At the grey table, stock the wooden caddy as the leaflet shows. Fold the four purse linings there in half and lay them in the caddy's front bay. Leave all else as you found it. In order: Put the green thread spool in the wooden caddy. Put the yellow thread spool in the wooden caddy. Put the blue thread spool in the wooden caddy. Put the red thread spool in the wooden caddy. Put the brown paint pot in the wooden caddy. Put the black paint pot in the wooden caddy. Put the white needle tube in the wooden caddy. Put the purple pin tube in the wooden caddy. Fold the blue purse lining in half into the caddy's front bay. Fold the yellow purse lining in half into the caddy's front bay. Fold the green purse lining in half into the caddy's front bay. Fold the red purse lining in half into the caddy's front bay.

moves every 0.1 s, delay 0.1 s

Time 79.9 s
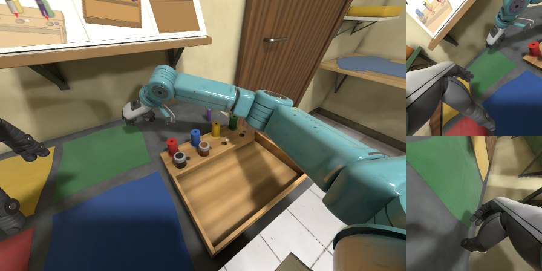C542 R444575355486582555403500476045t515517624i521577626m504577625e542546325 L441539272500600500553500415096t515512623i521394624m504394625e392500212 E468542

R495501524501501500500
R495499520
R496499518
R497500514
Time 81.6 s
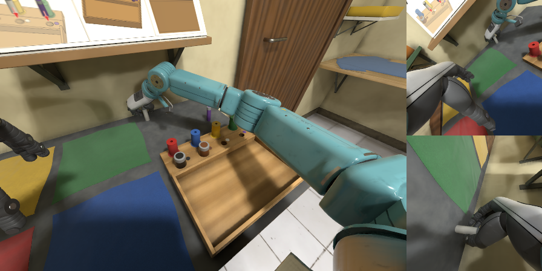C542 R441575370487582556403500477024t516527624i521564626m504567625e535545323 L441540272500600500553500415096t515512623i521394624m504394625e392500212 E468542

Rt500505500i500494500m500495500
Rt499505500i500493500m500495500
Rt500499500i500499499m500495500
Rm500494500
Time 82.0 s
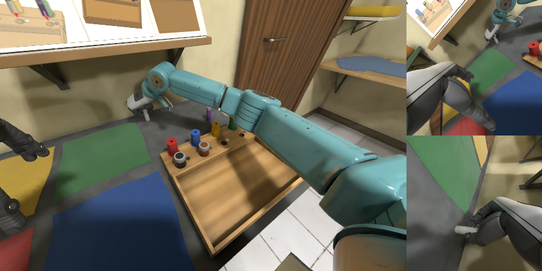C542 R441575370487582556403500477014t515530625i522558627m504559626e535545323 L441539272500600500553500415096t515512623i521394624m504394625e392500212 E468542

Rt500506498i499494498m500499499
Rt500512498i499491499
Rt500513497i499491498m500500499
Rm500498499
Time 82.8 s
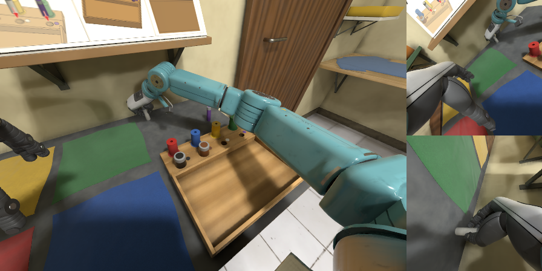C542 R441575370487582556403500477011t514531625i521556626m504558625e535545323 L441540272500600500553500415096t515512623i521394624m504394625e392500212 E468542

Rt502512497i500491497
R502499498
R505497494
R513497488500498500500
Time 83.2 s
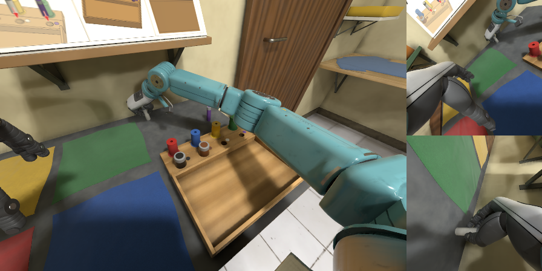C542 R441575370487582556403500477011t514531625i522556626m504558625e535545323 L441540272500600500553500415096t515512623i521394624m504394625e392500212 E468542

R522497483500496500500t502512497e531500506
R535497480500493500500i498490497
R544497479499490500500t502513496i498490496
R547495481499489500500t502513497
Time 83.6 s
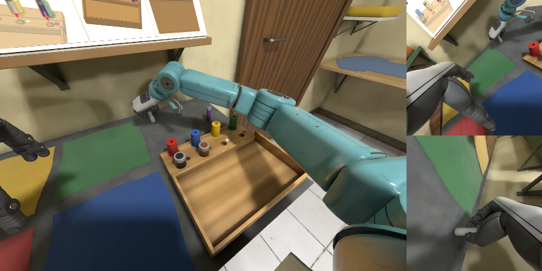C542 R450574363484581556404500472011t514531625i522556626m504558625e547546326 L441540272500600500553500415096t515512623i521394624m504394625e392500212 E468542

R544490484499490499500
R543485486498490499500t503513497
R543481488497489499500
R543479489497489499500
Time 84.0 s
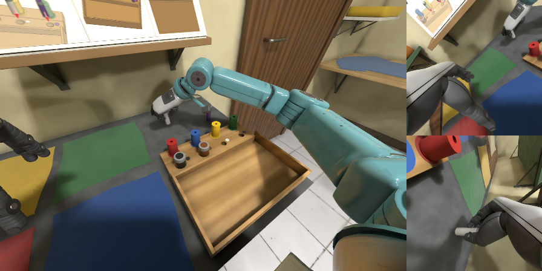C542 R468570356476582552409500458011t514531625i521556626m504558625e567546325 L441540272500600500553500415096t515512623i521394624m504394625e392500212 E468542

R542478490497488499500
R542475491496487499500
R543473493495487500500
R543474492495488500500e525489491
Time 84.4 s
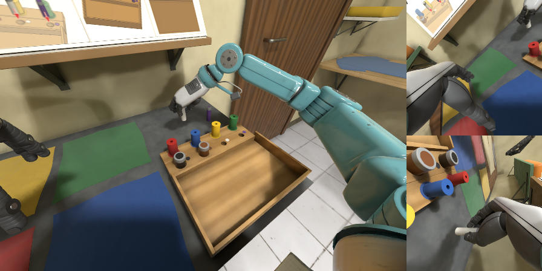C542 R483563352470584545416499445011t515531625i521556626m504558625e581544322 L441540272500600500553500415096t515512623i521394624m504394625e392500212 E468542

R541478490495489500500e525490490
R538485483497492500500
R536492476
R536497468499499500500
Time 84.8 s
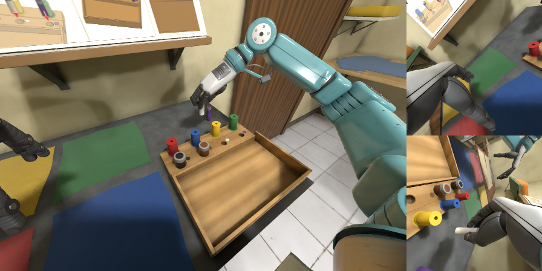C542 R502552346463586534427495432011t515531625i521556626m504558625e592540317 L441540271500600500553500415096t515512623i521394624m504394625e392500212 E468542

R535500465
R527505470
R519511478
R511521487
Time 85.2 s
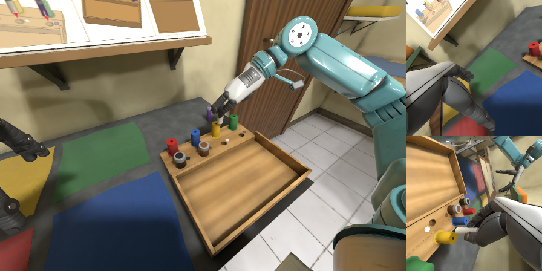C542 R516552332463587533427495431011t515531625i521556626m504558625e608537306 L441539272500600500553500415096t515512623i521394624m504394625e392500212 E468542

R506527493
R503527497
R501523499t502513497i500489496
R500517500
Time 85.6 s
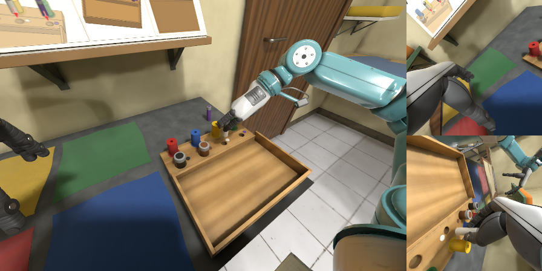C542 R519562328463587533428495431011t515531625i521556626m504558625e614536300 L441539271500600500553500415096t515512623i521394624m504394625e392500212 E468542

R500511500
R500505500
hold
hold
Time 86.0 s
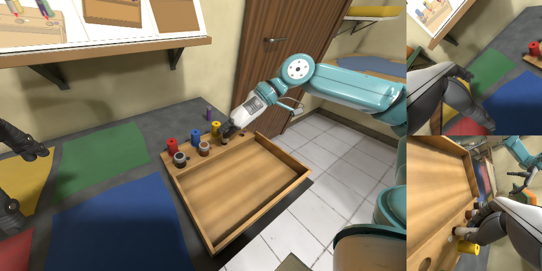C542 R519567328463587533428495431011t515531625i522555626m504558625e614537299 L441539271500600500553500415096t515512623i521394624m504394625e392500212 E468542

R500501500500500501500
hold
R500502499501500501500
R500503499501500501500
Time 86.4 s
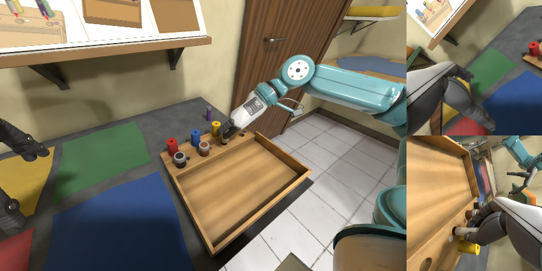C542 R519568328462586533428494431011t515531625i522555626m504558625e615536299 L441539271500600500553500415096t515512623i521394624m504394625e392500212 E468542

R501505499
R501505500
R500505500
R500506500
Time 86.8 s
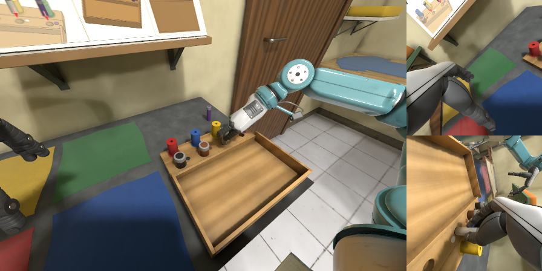C542 R519570328461586533428494431011t515531625i522555626m504558625e615536298 L441539271500600500553500415096t515512623i521394624m504394625e392500212 E468542

R500507500
R500508500
R500507500
R500506500
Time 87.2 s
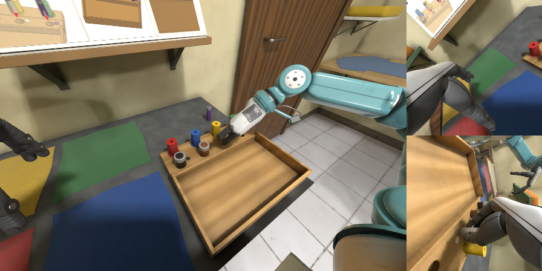C542 R519572328461586534428494431011t515531625i522555626m504558625e616536297 L441539271500600500553500415096t515512623i521394624m504394625e392500212 E468542

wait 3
Rt502506498i499494498m500499499
Rt501500500i500501500m500499500
Rt500499500m500501500
Rt500499500i500502500m500502500
Rt500498500i500502500m500503500
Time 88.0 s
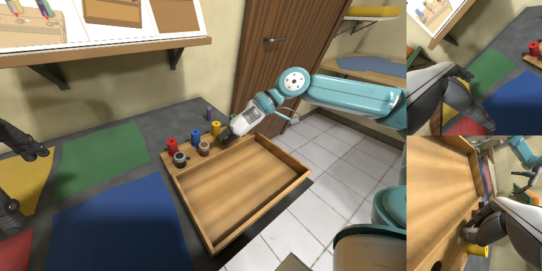C542 R519573328461586534428494431013t514529625i522557626m504559626e616536297 L441540272500600500553500415096t515512623i521394624m504394625e392500212 E468542

Rt500497500i500503500m500503500
Rt501494500i500511500m500508500
Rt501490499i499515499m500512500
Ri499513499m500511500
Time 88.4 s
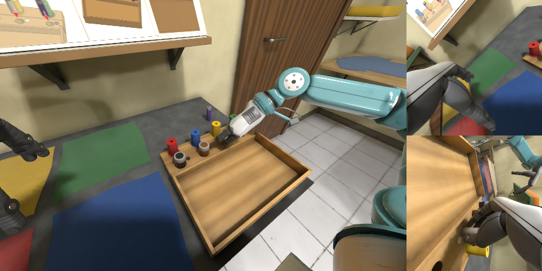C542 R519574328461586534428494431022t514526625i522562626m504563626e616536297 L441539271500600500553500415096t515512623i521394624m504394625e392500212 E468542

Rt501496500
hold
Rt500501500
hold
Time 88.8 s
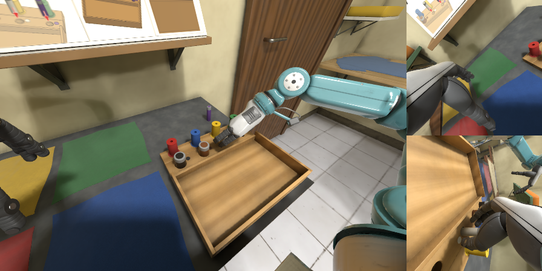C542 R519574328461586533428494431040t515519625i521574625m504574626e616536297 L441539271500600500553500415096t515512623i521394624m504394625e392500212 E468542

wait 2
R500492500
R500483500
R501476499
R500473501501500500500
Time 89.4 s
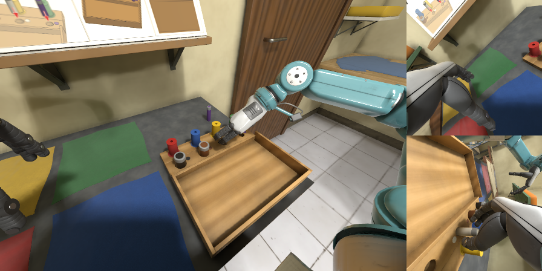C542 R519570328461586534428494431040t515519624i521574625m504574626e615536298 L441539271500600500553500415096t515512623i521394624m504394625e392500212 E468542

R495472511504502499500
R491475523507504498500
R488485534506505498500e481505521
R486496540503506499500
